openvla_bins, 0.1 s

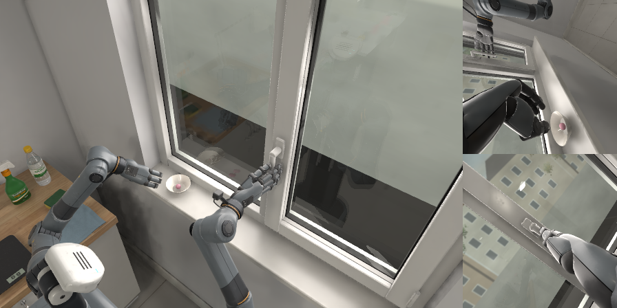R 42 42 1067, -15 -67 72, 99 -10 11, 28, tips 58 103 73, 33 143 96, 6 151 103, -22 144 96. L -301 103 1344, 32 22 92, -89 -27 38, 23, tips 17 -27 124, 25 -67 125, 6 -66 125, -14 -66 121. Camera 1127, 0 -74 -68

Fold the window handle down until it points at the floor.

127 128 128 129 127 129 34 128 128 128 128 128 128 128 128 128 128 128 128 128 128 128 128 128 128 61 128 128 128 128 128 128 128 128 128 128 128 128
